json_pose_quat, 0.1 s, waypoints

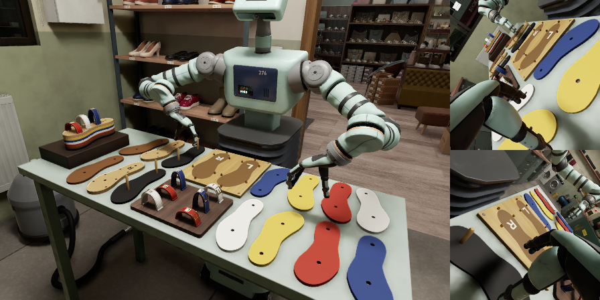R 345 -168 76, 5 1 -100, 0 100 1, 79, tips 13 -6 104, 18 85 106, 3 85 105. L 483 337 95, 7 -1 -100, 0 100 -1, 80, tips 13 7 104, 18 -85 105, 3 -86 105. Base. Camera 1151 446 473, -81 -44 -40, -49 87 3
{"right": {"position": [0.345, -0.168, 0.076], "rotation": [0.024, -0.002, 1.000, 0.003], "gripper": 0.079, "thumb": [0.013, -0.006, 0.104], "index": [0.018, 0.085, 0.106], "middle": [0.003, 0.085, 0.105]}, "left": {"position": [0.483, 0.337, 0.095], "rotation": [0.036, -0.002, 0.999, -0.005], "gripper": 0.080, "thumb": [0.013, 0.007, 0.104], "index": [0.018, -0.085, 0.105], "middle": [0.003, -0.086, 0.105]}, "base": [0.000, 0.000, 0.000]}

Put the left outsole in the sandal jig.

{"right": {"position": [0.346, -0.168, 0.047], "rotation": [0.024, 0.002, 1.000, 0.003], "index": [0.018, 0.085, 0.105]}, "left": {"gripper": 0.079, "thumb": [0.013, 0.007, 0.105], "index": [0.018, -0.086, 0.106]}, "base": [0.000, 0.001, 0.001]}
